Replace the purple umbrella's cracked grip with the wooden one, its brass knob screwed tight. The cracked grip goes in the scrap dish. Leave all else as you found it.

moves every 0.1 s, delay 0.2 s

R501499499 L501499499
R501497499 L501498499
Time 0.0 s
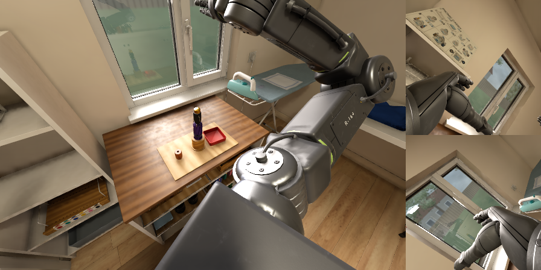C545 R492499365412494546546504589081t513490603i518589604m503590605r489590602l476588586e585536322 L394533271564492577575529441081t513510603i518411604m503411605r489410602l476412586e401593170 E446545

R501493499e500493500 L501493499e500493500
R501485498e500486500 L501485499e500486500
R501477498e500478501 L500477498e500478500
R501470498e498474502 L501470498e499473501
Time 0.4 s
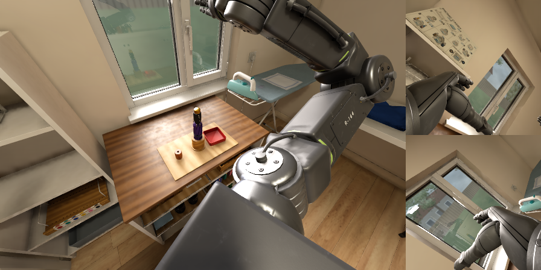C545 R492498365412494546546504589081t513490603i518589604m503590605r489590602l476588586e585537323 L394533271564492577575528440081t513510603i518411604m503411605r489410602l476412586e401593170 E446545

R501467499e497472503 L501467498e498470501
R500469499e498472502 L501469499e498471501
R500472499e498474502 L500472499e499473501
R500473498e499475501 L500473499e500474501
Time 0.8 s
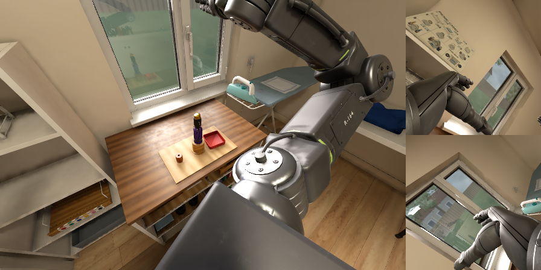C545 R492497365412494546546504589081t513490603i518589604m503590605r489590602l476588586e584537323 L394532271564492577575529440081t513510603i518411604m503411605r489410602l476412586e401593170 E446545

R501473498e500474501 L501473499e500474501
R501473498e500473500 L501473499e500474500
R501474499e500474500 L501474499e500474500
R501474499e500475500 L501475498e501475500
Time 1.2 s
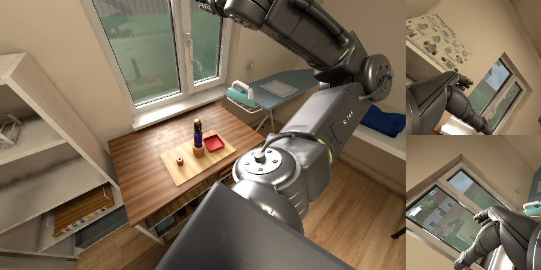C545 R492497365412494546546504589081t513490603i518589604m503590605r489590602l476588586e584537323 L394532271564492577575528440081t513510603i518411604m503411605r489410602l476412586e401593170 E446545

R501473499e500474501 L501474498e500474500
R501473498e500474501 L501474499e500474500
R501474498e500474500 L501473499e500474501
R501477498e501475499 L501477499e502476500
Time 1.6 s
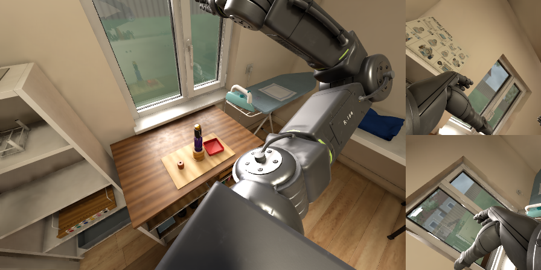C545 R492497365412494546546504589081t513490603i518589604m503590605r489590602l476588586e584537323 L394532271564492577575528440081t513510603i518411604m503411605r489410602l476412586e401593170 E446545

R501483499e503478497 L500483498e503481500
R501490499
L501496498
L501498499
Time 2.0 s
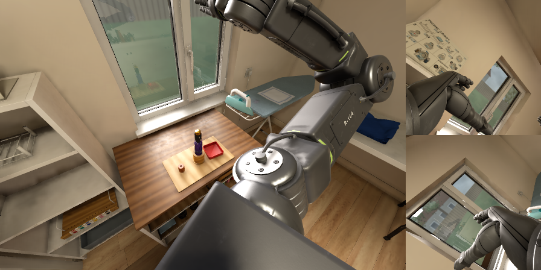C545 R492498365412494546546504589081t513490603i518589604m503590605r489590602l476588586e585537323 L394533271564492577575528441081t513510603i518411604m503411605r489410602l476412586e401593170 E446545

hold
hold
hold
hold
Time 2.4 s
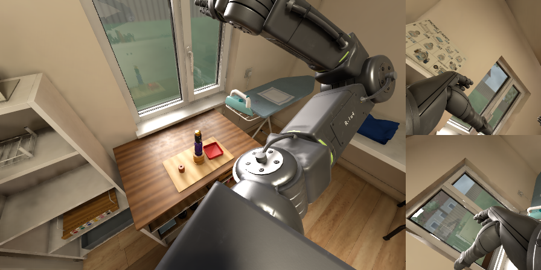C545 R492498365412494546546504589081t513490603i518589604m503590605r489590602l476588586e585536322 L394533271564492577575528440081t513510603i518411604m503411605r489410602l476412586e401593170 E446545

B500497498
B499490492
B498479483
B497469474
B497459466
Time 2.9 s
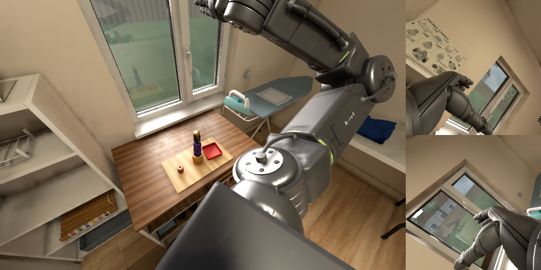C545 R492498365412494546546504589081t513490603i518589604m503590605r489590602l476588586e585536324 L394534271564492577575528441081t513510603i518411604m503411605r489410602l476412586e402593170 E446545

B496451460
B495444454
B494440451
B493437448
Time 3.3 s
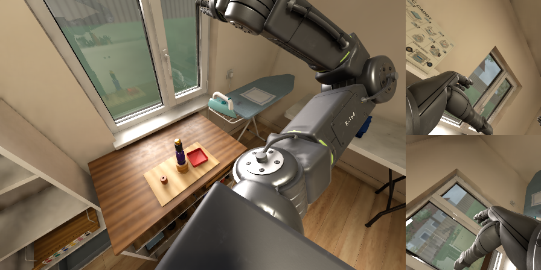C545 R492498365412494546546504589081t513490603i518589604m503590605r489590602l476588586e582536321 L394533272564492577575528440081t513510603i518411604m503411605r489410602l476412586e401593166 E446545

B493436447
B493437448
B494440450
B494445454
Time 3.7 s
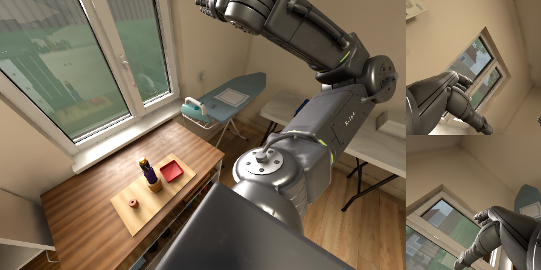C545 R492498365412494546546504589081t513490603i518589604m503590605r489590602l476588586e581536321 L394533271564492577575528440081t513510603i518411604m503411605r489410602l476412586e401593165 E446545

B495451459
B496459466
B498468474
B499478482
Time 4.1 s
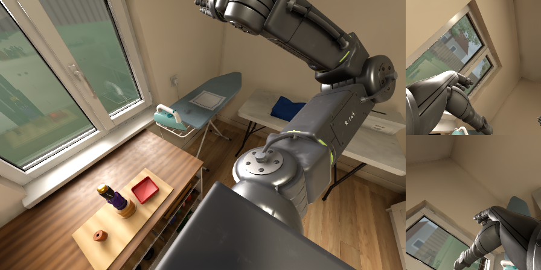C545 R492499365412494546546505589081t513490603i518589604m503590605r489590602l476588586e582536320 L394533271564493577575528440081t513510603i518411604m503411605r489410602l476412586e400593165 E446545

B499489491
hold
hold
hold
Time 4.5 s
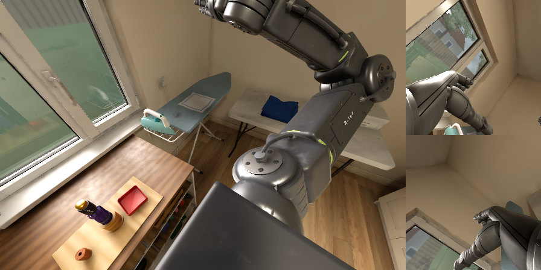C545 R492499365412494546546505589081t513490603i518589604m503590605r489590602l476588586e583536321 L393533271564493577575528440081t513510603i518411604m503411605r489410602l476412586e401593168 E446545

hold
hold
hold
hold
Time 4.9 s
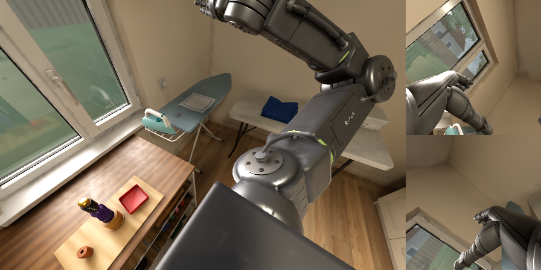C545 R492498365412494546546504589081t513490603i518589604m503590605r489590602l476588586e585536323 L394533271564492577575528440081t513510603i518411604m503411605r489410602l476412586e402593170 E446545

hold
hold
E504500
E521502
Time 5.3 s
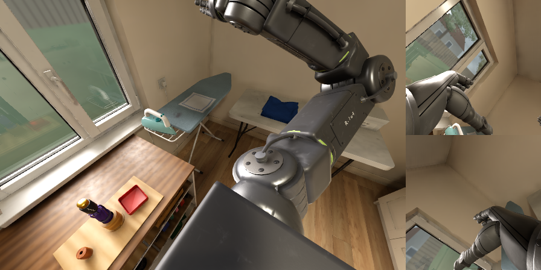C545 R492498365412494546546504589081t513490603i518589604m503590605r489590602l476588586e585536322 L394533271564492577575528440081t513510603i518411604m503411605r489410602l476412586e401593170 E446545

E551506
E587510
E619514
E639516
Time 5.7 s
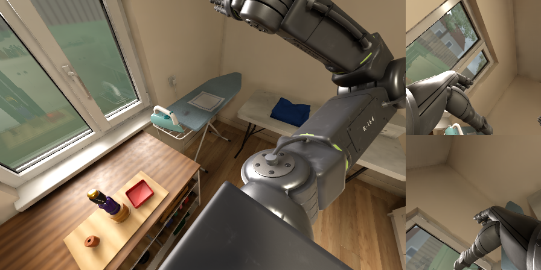C546 R506498365417494556555504583081t513490603i518589604m503590605r489590602l476588586e594536313 L399533282571492570568528433081t513510603i518411604m503411605r489410602l476412586e395593181 E452546

E646517
E639516
E617513
E584509
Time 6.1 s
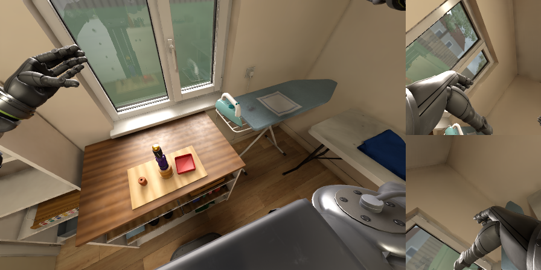C549 R577497342459494591591504542081t513490603i518589604m503590605r489590602l476588586e624535252 L442532329597492521523528407081t513510603i518411604m503411605r489410602l476412586e385591244 E484550

hold
hold
hold
hold
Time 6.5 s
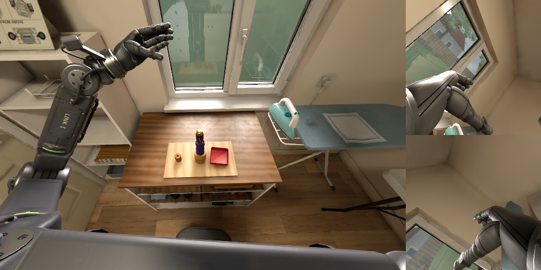C552 R610496310492494600600504508081t513490603i518589604m503590605r489590602l476588586e623534208 L479531343599492487489528405081t513510603i518411604m503411605r489410602l476412586e397591283 E504552

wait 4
Rr500495501l500499500
Ri501500500m501500500r500472498l501485506
Ri502500500m502500500r501448478l504459500
Rr502454460l506448479
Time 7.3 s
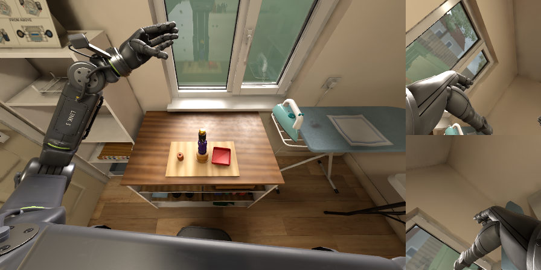C552 R612496308494494600600504506081t513490603i518589604m503590605r489589602l476587586e623534206 L480531343599492485488528405081t513510603i518411604m503411605r489410602l476412586e398591284 E505552

Rr501475459l504464462
Rr501494477l501486466
Rl500500482
Rr500500496l501500494
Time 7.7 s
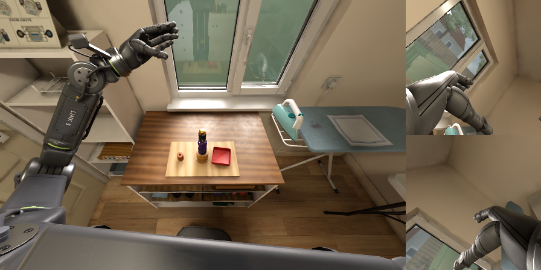C552 R612496308494494600600504506081t513490603i520589604m505590605r491534566l482533568e623534206 L480531343599492485488528405081t513510603i518411604m503411605r489410602l476412586e398591284 E505552

hold
Rr500500498 Lr500506501l500501500
Rr500500499 Li501500500m501500500r500528499l501515506
Li502500500r501552479l504541500
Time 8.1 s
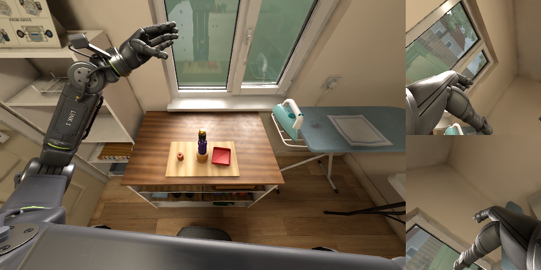C552 R612496308494494600600504506081t513489603i520589604m505590605r492534557l482533551e623534206 L480531343599492485488528405081t513510603i518411604m503411605r489410602l476412586e398591284 E505552

Lm502500500r502547457l506552479
Lr500526460l504537462
Lr500505475l501514466
Lr501500493l500500482
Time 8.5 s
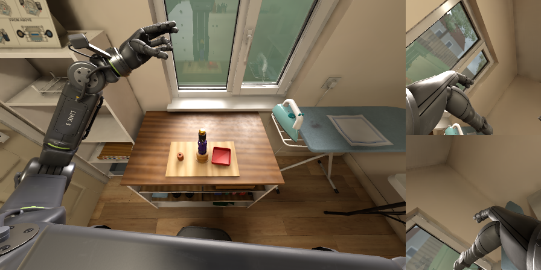C552 R612496308494494600600504506081t513489603i520589604m505590605r492534556l482532550e623534206 L480531343599492485488528405081t513510603i520411604m505411605r490466572l482462577e398591284 E505552

Ll500499494
Lr501500498
L500502499497501498500l501500499
L500505499490504494500
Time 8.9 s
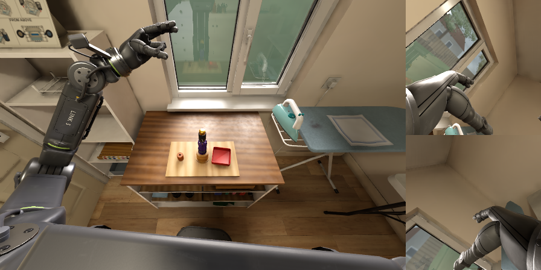C552 R612496308494494600600504506081t513489603i520589604m505590605r492534556l482532550e623534206 L480531343599492485488528405081t513511603i520411604m505411605r491467558l482467551e398591284 E505552

L499510500481507489500
L498516502472510484500
L497522504463512479500
L496529506453515473500
